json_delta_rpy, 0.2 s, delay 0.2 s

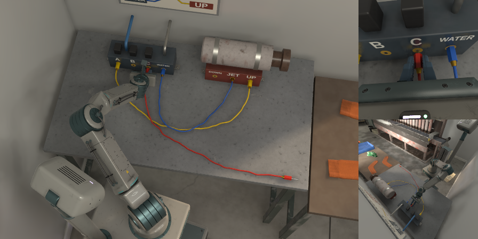R 683 253 913, 73 14 -67, 18 -98 0, 16. Base. Camera -250 -249 2743, 38 14 -91, 33 -94 -1

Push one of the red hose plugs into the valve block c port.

{"arm": {"position": {"x": 5.2, "y": 1.0, "z": -0.2}, "grip": 0.00}}
